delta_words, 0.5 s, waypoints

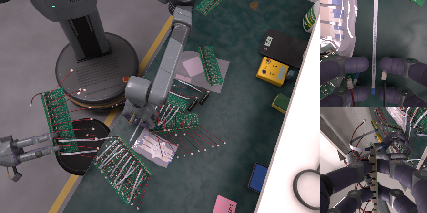R -345 808 210, 94 14 32, -25 90 35, 0, tips 22 -6 174, 22 9 175, -22 10 174, -22 -6 174. L -75 1000 355, -2 100 -5, -91 0 42, 12, tips 22 16 156, 22 -15 156, -22 -15 156, -22 16 156. Camera 1006, 1 92 39, 100 -1 0

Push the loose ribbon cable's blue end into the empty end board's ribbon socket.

R right 0t500539472i499446454m499447457r499549459 L right 3 down 2 away 6 tipaway 0t500500501i500500501m500500500r500500500
